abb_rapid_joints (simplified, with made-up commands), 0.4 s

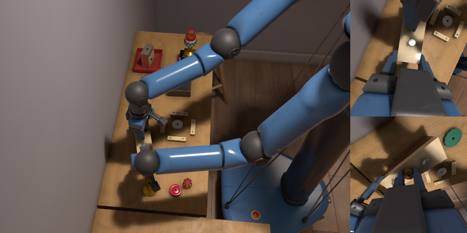R joints -31 48 37 0 -85 46, 599 95 122, 0 0 -100, -26 -97 0, 27. L joints 10 20 74 32 -92 -86, 579 184 98, 12 -52 -85, -98 -22 0, 55. Torso joints 744. Base. Camera 450 776 1204, 3 -57 -82, -100 -5 0
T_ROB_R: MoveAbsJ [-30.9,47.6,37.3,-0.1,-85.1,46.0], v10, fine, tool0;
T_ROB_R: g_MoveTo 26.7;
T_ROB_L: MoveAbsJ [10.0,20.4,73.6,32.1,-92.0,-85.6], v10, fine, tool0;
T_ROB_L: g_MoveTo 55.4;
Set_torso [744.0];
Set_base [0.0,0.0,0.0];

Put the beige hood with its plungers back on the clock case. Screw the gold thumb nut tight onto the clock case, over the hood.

T_ROB_R: MoveAbsJ [-30.7,47.9,36.5,0.0,-84.4,93.8], v10, fine, tool0;
T_ROB_R: g_MoveTo 0.0;
T_ROB_L: MoveAbsJ [10.0,20.5,73.4,32.1,-92.0,-85.6], v10, fine, tool0;
T_ROB_L: g_MoveTo 45.7;
